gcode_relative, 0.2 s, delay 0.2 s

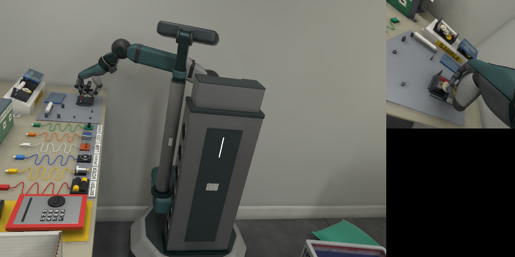R 134 494 815, 0 3 -100, 18 98 3, 0, tips 17 35 106, 19 56 108, 7 44 66. Base. Camera -1118 365 1290, 88 -23 -41, -18 -97 16

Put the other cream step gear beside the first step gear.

G91 G1 X0.0 Y0.0 Z0.0 A0.0 B0.0 C0.0 S4.4
M100 (thumb) 0.3 -4.1 0.5
M100 (index) -0.5 5.0 0.5
